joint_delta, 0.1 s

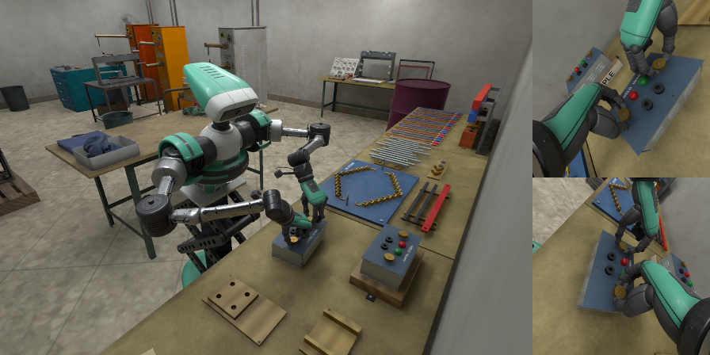R joints 92 53 -75 97 107 -68 -39, 531 -132 80, -1 -1 -100, 19 98 -1, 20, tips 15 31 123, 24 65 125, 7 65 125, -10 41 58, -22 40 53. L joints 99 35 -85 114 57 -76 63, 515 3 83, 0 0 -100, -95 32 0, 19, tips 16 -31 124, 24 -66 125, 6 -64 125, -10 -40 59, -22 -40 54. Torso joints 174. Base. Camera 936 -762 721, -56 68 -48, 78 63 -1

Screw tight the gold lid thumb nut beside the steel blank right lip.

R515557471623322591854485t501511497i499494498m500494498r500500499l500501499 L478550526469643637158485t499490497i499507499m500505498r500499499l500499498 B500500500
